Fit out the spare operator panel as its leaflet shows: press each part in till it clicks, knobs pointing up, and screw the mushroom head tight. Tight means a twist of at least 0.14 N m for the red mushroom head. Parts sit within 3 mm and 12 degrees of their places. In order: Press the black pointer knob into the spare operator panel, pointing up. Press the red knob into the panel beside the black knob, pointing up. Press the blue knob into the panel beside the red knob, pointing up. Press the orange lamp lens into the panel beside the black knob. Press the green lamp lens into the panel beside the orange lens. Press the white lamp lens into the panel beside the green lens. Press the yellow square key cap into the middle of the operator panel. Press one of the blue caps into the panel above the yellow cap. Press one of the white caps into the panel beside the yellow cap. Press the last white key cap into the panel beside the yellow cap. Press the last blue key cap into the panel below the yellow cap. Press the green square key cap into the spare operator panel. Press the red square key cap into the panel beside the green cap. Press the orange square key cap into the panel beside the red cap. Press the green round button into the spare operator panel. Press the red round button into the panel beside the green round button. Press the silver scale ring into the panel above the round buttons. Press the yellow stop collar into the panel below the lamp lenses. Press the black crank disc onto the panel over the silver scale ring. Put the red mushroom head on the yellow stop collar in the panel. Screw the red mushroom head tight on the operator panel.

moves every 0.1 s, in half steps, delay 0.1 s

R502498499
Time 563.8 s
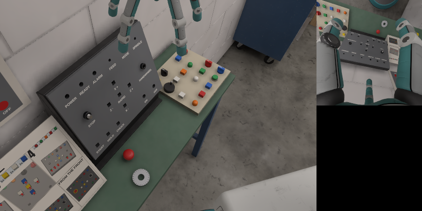C556 R502583355500600500404500472158t500410647i585472647m553573647r447573647l415472647e575500286

R502502499
R503512497e500514500
R505526497e501530498
R504538499e500540500
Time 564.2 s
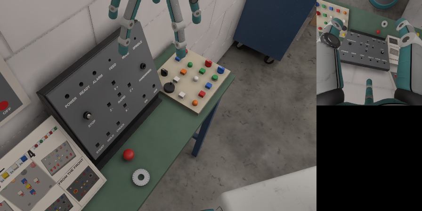C556 R502585355500600500404500472158t500410647i585472647m553573647r447573647l415472647e575501287

R502548499e498542501
R502548499e498542501
R502542499e500542500
R504538499e500542500
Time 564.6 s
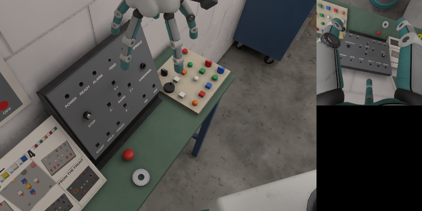C556 R502596355500600500404500472158t500410647i585472647m553573647r447573647l415472647e574510287

R505540497e500542500
R502538499e500542500
R502538499e500542500
R502540499e500542500
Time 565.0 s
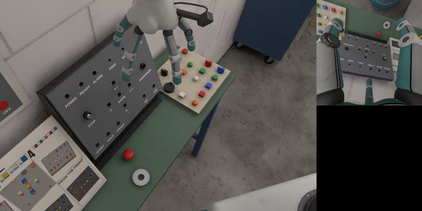C556 R502605355500600500404500472158t500410647i585472647m553573647r447573647l415472647e574519287

R502538499e500542500
R503538497e500542500
R505532497e501542498
R504520499e502534499
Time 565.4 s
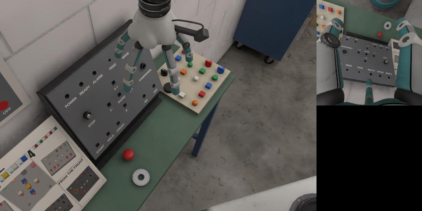C556 R502614355500600500404500472158t500410647i585472647m553573647r447573647l415472647e574528287

hold
R502500499
hold
hold
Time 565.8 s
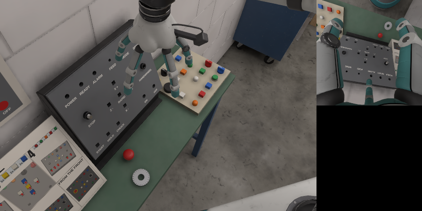C556 R502615355500600500404500472158t500410647i585472647m553573647r447573647l415472647e575533286

hold
hold
B501495505
B503486512
B506477520
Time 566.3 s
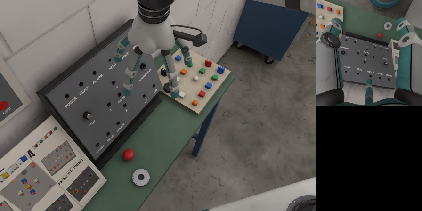C556 R502616354501600500404501470158t500410647i585472647m553573647r447573647l415472647e577533287

B509469528
B511461536
B513454542
B514449547
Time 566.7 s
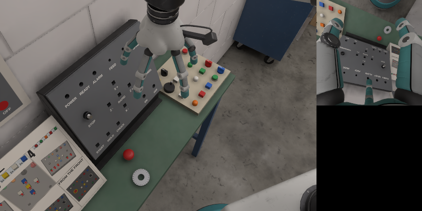C556 R506616354500600500407500462158t500410647i585472647m553573647r447573647l415472647e585533292

B516444552
B518439556
B519436559
B520435561
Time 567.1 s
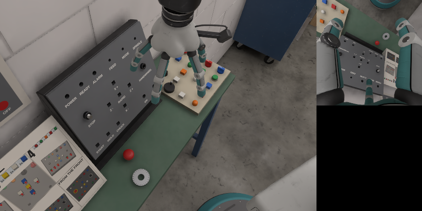C556 R514616353500600500415500448158t500410647i585472647m553573647r447573647l415472647e600533304

B520434561
B519435560
B519437559
B518440556
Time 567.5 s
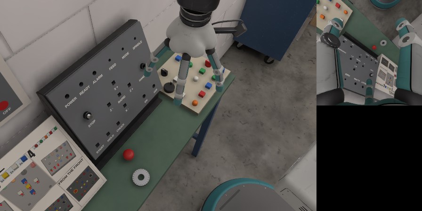C556 R522616353500600500426500433158t500410647i585472647m553573647r447573647l415472647e616533321

B516444552
B514449547
B513455541
B511462535
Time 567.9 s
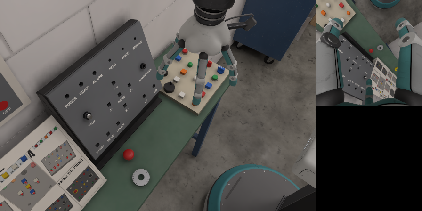C556 R529616355500600500437500422158t500410647i585472647m553573647r447573647l415472647e626533338

B508470528
B505479520
B503488512
hold
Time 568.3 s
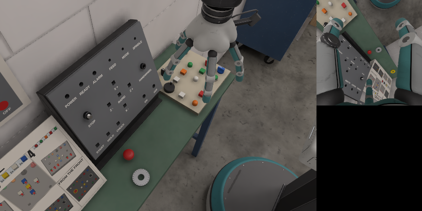C556 R532616356500600500443500418158t500410647i585472647m553573647r447573647l415472647e631533348

hold
hold
hold
hold
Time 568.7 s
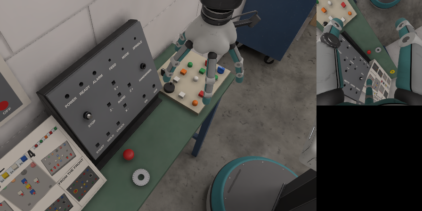C556 R531616355500600500443500418158t500410647i585472647m553573647r447573647l415472647e631533349

hold
hold
hold
R502514515t500502500i498501500m499498500r501498500l502501500
R503530534t500506500i494502500m496495500r504495500l506502500
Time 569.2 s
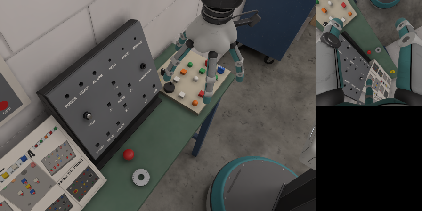C556 R531616356500600500443500418158t500410647i585472647m553573647r447573647l415472647e631533349

R501546550t500509500i492503500m495493500r505493500l508503500
R500558560t500510500i491503500m494492500r506492500l509503500
R498568568t500509500i490503500m494492500r506492500l510503500
R497570572t500507500i490503500m494492500r506492500l510503500
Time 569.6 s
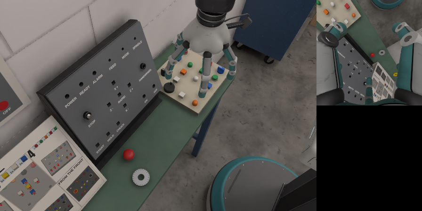C556 R531626365500600500443500418145t500420647i577475647m547565647r453565647l423475647e628534351

R496572574t500505500i490503500m494491500r506491500l510503500
R494572575t500505500i490503500m494491500r506491500l510503500
R492572575t500506500i490503500m494491500r506491500l510503500
R492570575t500507500i490503500m493491500r507491500l510503500
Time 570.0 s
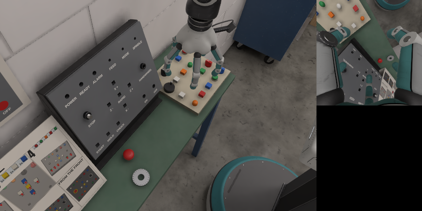C556 R529642381501600500443500418122t500428647i565479647m540555647r460555647l435479647e619538357

R490570574t500508500i489504500m493491500r507491500l511504500
R488568573501502502500t500509500i489504500m493491500r507491500l511504500
R488568573t500509500i489504500m493491500r507491500l511504500
R485568575t500509500i489503500m493491500r507491500l511503500
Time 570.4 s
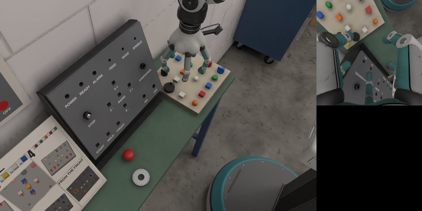C556 R526660400500600499443500418095t500439647i551484647m531543647r469543647l449484647e606547368

R484568574t500508500i489503500m493491500r507491500l511503500
R482568574t500509500i489504500m493490500r507490500l511504500
R477566575t500510500i489504500m493490500r507490500l511504500
R473564574t500511500i489504500m493490500r507490500l511504500
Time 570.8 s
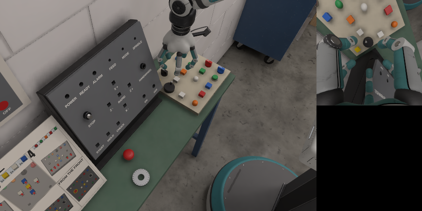C556 R521675416500600500443500418070t500450647i538488647m523532647r477532647l462488647e596559378

R474560565t500511499m496495499r504495499
R476556556t500511499i494502499m496495499r504495499l506502499
R481546538t500511500i495501500l505501500
R488536522t500511500i497501500m498497500r502497500l503501500
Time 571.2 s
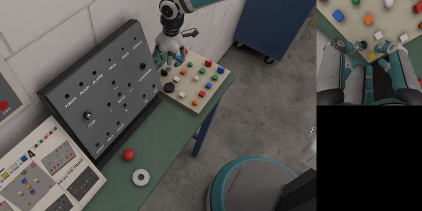C556 R515689429500600500443500418048t500464646i528491647m517524646r483524646l472491647e589573386

R495518509t500502499i493502498m496495498r504495498l507502498
Rt500501500i499500500m500499500r500499500l501500500
R502498499t500502500
R502498499t500506499i495502498m497496499r503496499l505502498
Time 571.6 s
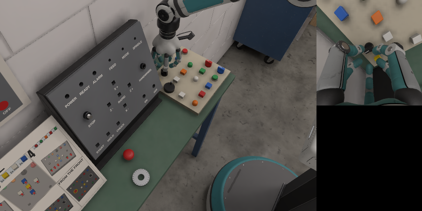C556 R514693431500600500443500418038t500469646i524492646m515520645r485520646l476492646e588575387

Rt500501500i501500500m500501501r500501501l499500500
Rt500501500i500500499m500500501r501500500l500500499
Ri504499501m502503501r498503501l496499501
R504496501
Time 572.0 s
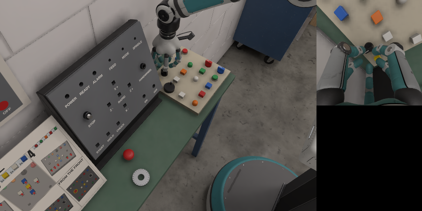C556 R514693431500600500443500418036t500473646i523492646m515520646r486520646l477492646e588575387

Rm501501500
hold
hold
R504514499
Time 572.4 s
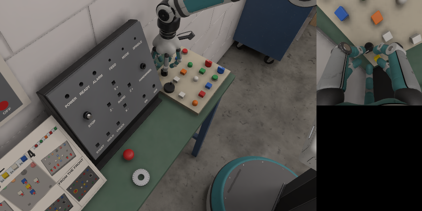C556 R514692431500600500443500418038t500473646i526492646m516522647r484522647l474492646e588575387

R504530499500502500500
R504538501
R502538501
R502528501
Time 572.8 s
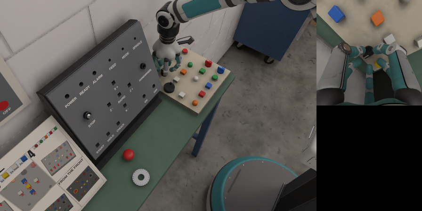C556 R514699431500600500442500419038t500473646i526492646m516522647r484522647l474492646e587578388

R502518501
hold
hold
R504498499
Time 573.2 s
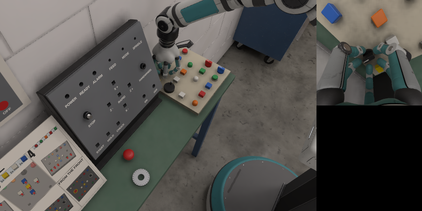C556 R514703431500600500442500419038t500473646i526492646m516522647r484522647l474492646e585581388

hold
Rt500501500i499500500m499499500r501499500l501500500
Rt500504500i495501500m497496500r503496500l505501500
Rt500508500i492502500m495493500r505493500l508502500
Rt500510500i490503500r506491500l510503500
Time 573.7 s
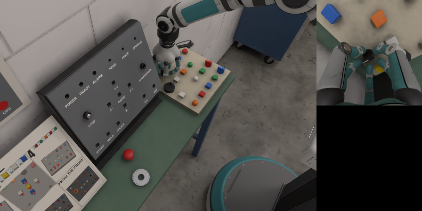C556 R514703431500600500442500419033t500476646i523492647m514520647r486520647l476492647e585580388

Rt500504501i495502500r503495500l499500500
Rt500504501i501500500m497496500r503496500l499500499
Rt500502498i493502496m497496497r503496497l509502496
Rt500507495i486504492m493490493r507491493l517505492
